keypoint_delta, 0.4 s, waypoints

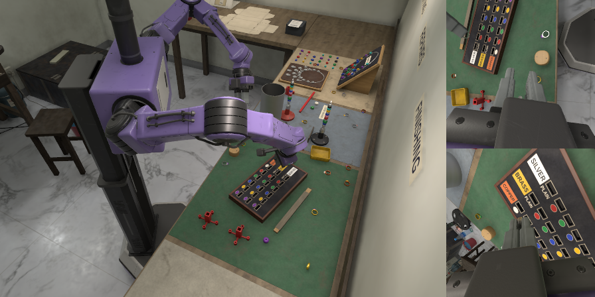R 200 805 752, -3 89 45, 35 43 -83, 5. L 70 728 965, 2 79 -61, -74 43 52, 20. Base. Camera 930, -1 70 71, 100 1 0

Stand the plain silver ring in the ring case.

R538520543502535393513515407 L495541508494533605495557594 B500500500
